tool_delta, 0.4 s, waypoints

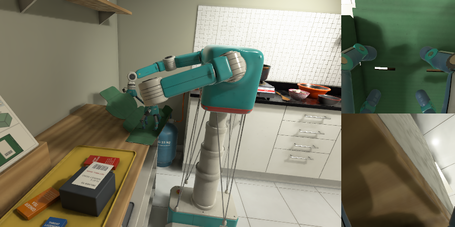R -250 485 1291, 1 99 -16, 100 0 7, 126, tips 0 -101 103, 103 0 101, 0 104 100, -104 0 101. L -78 469 967, 0 100 -1, -80 -1 -61, 72, tips 0 43 123, 43 0 123, 0 -43 123, -43 0 123. Base. Camera 1303, 3 37 93, 100 -7 0

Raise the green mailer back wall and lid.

R500500500500500500500t500496495i502500497m500502498r497500495 L567560504500500500501t500500500i501500500m500500500r500500500 B500500500
